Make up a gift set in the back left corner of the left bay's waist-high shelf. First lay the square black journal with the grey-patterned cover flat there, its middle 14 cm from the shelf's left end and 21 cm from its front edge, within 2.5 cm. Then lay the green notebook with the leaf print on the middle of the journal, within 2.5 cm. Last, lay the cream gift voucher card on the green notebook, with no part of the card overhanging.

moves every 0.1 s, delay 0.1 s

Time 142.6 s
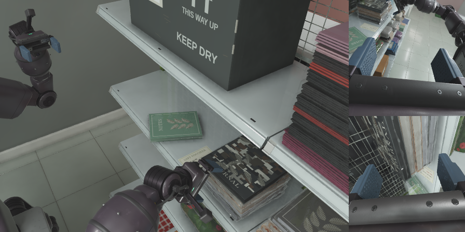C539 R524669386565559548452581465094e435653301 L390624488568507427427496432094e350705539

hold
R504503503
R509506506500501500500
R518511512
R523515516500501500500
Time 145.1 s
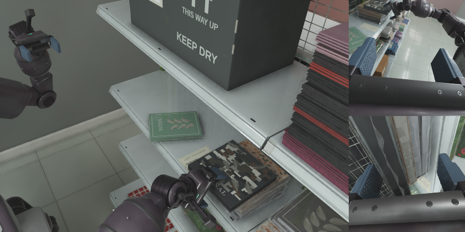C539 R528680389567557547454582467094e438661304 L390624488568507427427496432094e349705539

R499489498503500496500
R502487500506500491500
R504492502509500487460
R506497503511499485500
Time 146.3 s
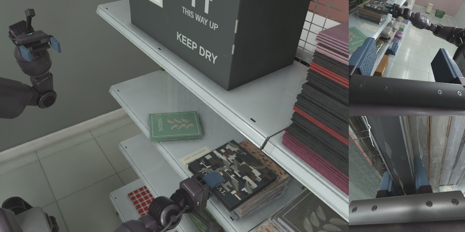C539 R532673391581501558499600499024e430691309 L390624488568507427427496432094e350705539

hold
R500498500
R500496500
R500490501
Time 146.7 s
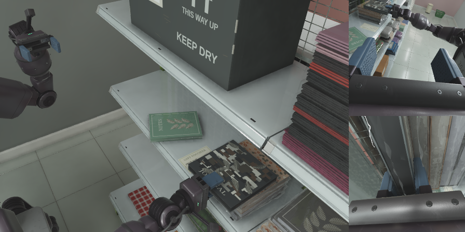C539 R532673391581501558499600499024e430693310 L390624488568507427427496432094e350705539

R499484504
R494480514499499501500e509493504
R489480525497498503500e513491507
R484482538495497506500e519489513
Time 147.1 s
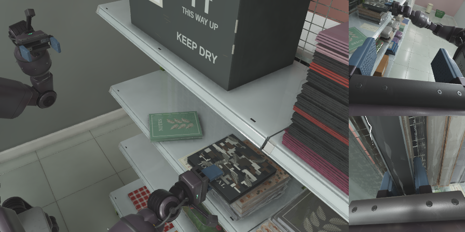C539 R531667395581504559496600498024e432690310 L390624487568507427427496432094e350705539

R481484547494496507500e524487518
R478486552493496508500e527486523
R478486553493496508500e528485527
R478485552493496509500e529485532
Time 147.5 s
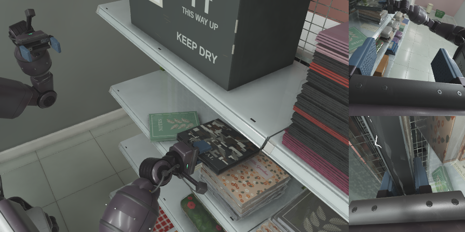C539 R523661414577520561485598487024e441684316 L390624487568507427427496432094e350705539

R478485552493496509500e529486537
R478487552493496508500e528489541
R478488552494497507500
R478493552496498506500
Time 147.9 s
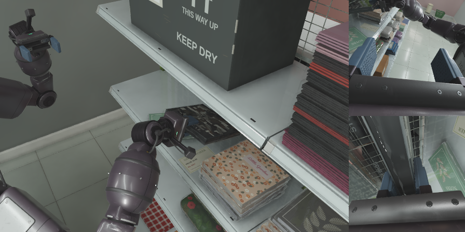C539 R514656435570537561473593475024e453678331 L390624488568507427427496432094e349705539

R478498552498499503500
R479505552500501501500
R480508552501502499500
R480510552501502498500
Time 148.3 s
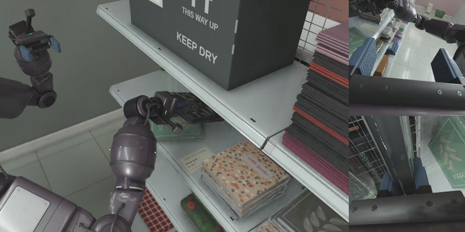C539 R505657456568543559468590472024e461678351 L390624488568507427427496432094e350705539

R479510552502502498500
R479510552502502499500
R479510552502502499500
R479510552501502498500
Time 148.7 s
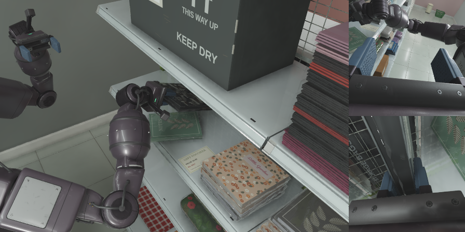C539 R497661478571541557468591474024e462682372 L390624488568507427427496432094e350705539

R479510552501503498500
R480510552501503499500
R480511551502502499500
R479510551502502498500
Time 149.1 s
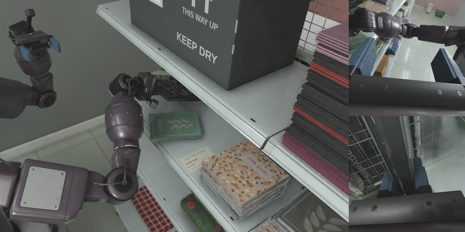C539 R489666500574540554468592476024e459684394 L390624488568507427427496432094e350705539

R479510551501503498500
R479510552501503499500
R480511551501502499500
R482512548501501499500
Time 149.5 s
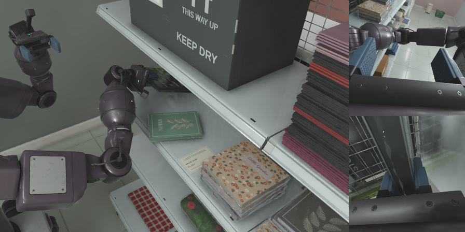C539 R480671521577538551468592479024e452684414 L390624488568507427427496432094e350705539

R485514545501501499500
R489515538501501499500
R493513529
R497508517
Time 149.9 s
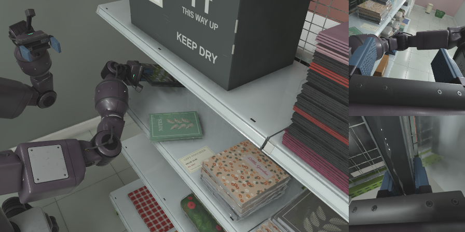C539 R475677539578537550469593480024e442682431 L390624488568507427427496432094e350705539

R499504507
R501501502
R501500500
hold
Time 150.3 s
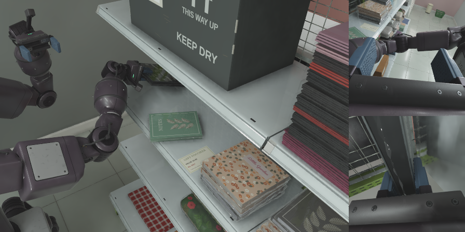C539 R474678542578537550469593480024e439681435 L390624488568507427427496432094e350705539

hold
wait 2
R501501500
R504504502499501500540
R506508503499501500540
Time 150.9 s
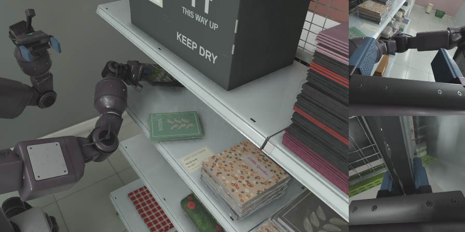C539 R474679542578537550468593480024e439681435 L390624488568507427427496432094e350705539

R506509504500500499540
R505507502501500499540
R504505501500500500540
R503503502498500502540
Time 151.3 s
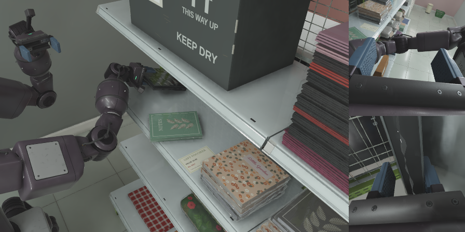C539 R477682544578538549468593479052e437681436 L390624487568507427427496432094e350705539

R502503501497500505530
R503506502494500510500
R504510502491500513500
R504510503490500516500
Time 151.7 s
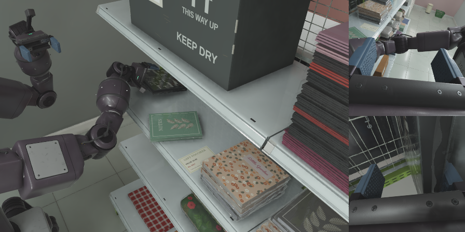C539 R478684544576543548464590477085e437679438 L390624488568507427427496432094e350705539

R503511503490500516500
R501509501490500515500
R497509498491500513500
R491505493494500509500
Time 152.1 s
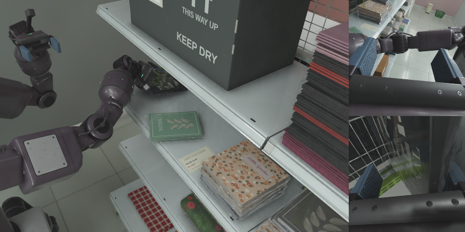C539 R479688545565565540446576465094e433672444 L390624488568507427427496432094e350705539

R484502489497500505500
R480500487
R480499487
R485500490
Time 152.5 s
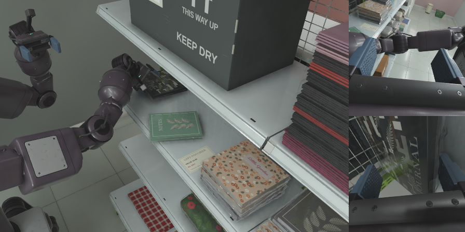C539 R474690542557574535437567460094e434675442 L390624488568507427427496432094e349705539

R491500494
hold
hold
R500500500
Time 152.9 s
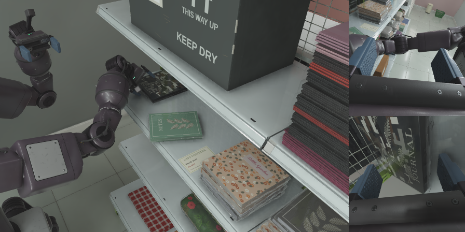C539 R469690539557574535438567460094e435679439 L390624488568507427427496432094e349705539

hold
R500499499
R499497493
R498493485
R497490471500501499500e517510478
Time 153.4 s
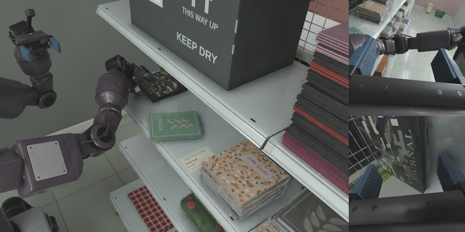C539 R469689537557574535438567460094e436679438 L390624488568507427427496432094e350705539

R497489459501503499500
R498492449501505498500
R499494445502506497500
R499495442502507496500
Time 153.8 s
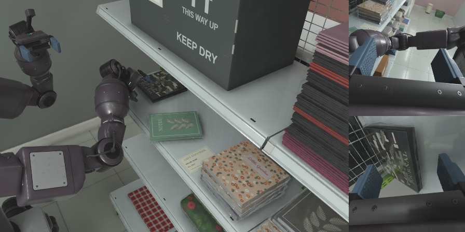C539 R468686520560572534438569463094e443685427 L390624488568507427427496432094e350705539

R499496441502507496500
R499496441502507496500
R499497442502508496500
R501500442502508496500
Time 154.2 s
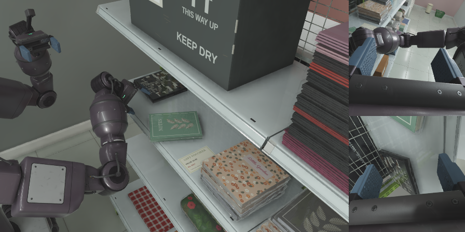C539 R467684496567567530439574472094e449694409 L390624488568507427427496432094e350705539

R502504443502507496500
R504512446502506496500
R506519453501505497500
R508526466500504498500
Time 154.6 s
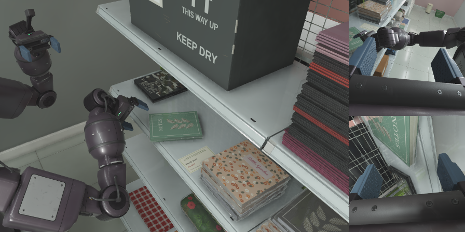C539 R468687473574563526441578479094e452700391 L390624488568507427427496432094e350705539

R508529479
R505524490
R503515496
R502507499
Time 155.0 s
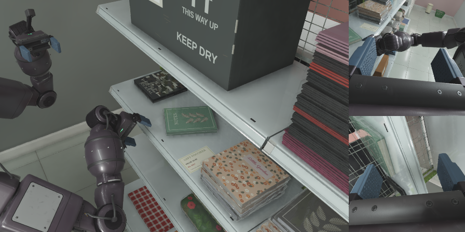C539 R470696465575562524441579481094e449706378 L390624488568507427427496432094e350705539

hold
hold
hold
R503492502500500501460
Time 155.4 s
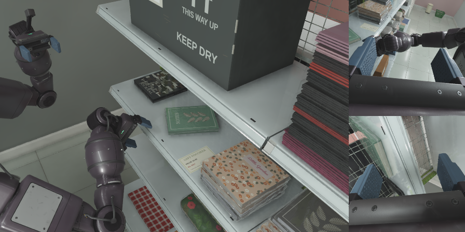C539 R471698465575562524441579481094e449706376 L390624487568507427427496432094e350705539

R508484504500500502460
R516472507499500504460
R523465510498500505500
R531467513498500505500
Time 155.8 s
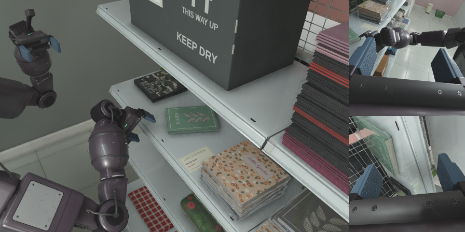C539 R475690467572565523438576480086e451703380 L390624487568507427427496432094e350705539

R538477515499499505460
R545489517499499505460
R550498518499500504460
R552503519499500504464
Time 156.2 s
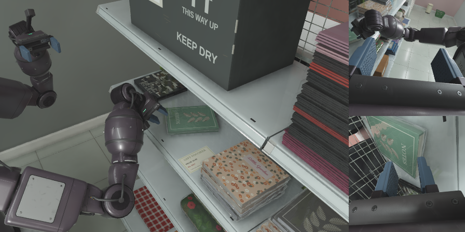C539 R492682473567571522433571478028e456693387 L390624487568507427427496432094e350705539

R553503519499499504500
R553502519499499504500
R552502519499500503500
R551503518499500503500
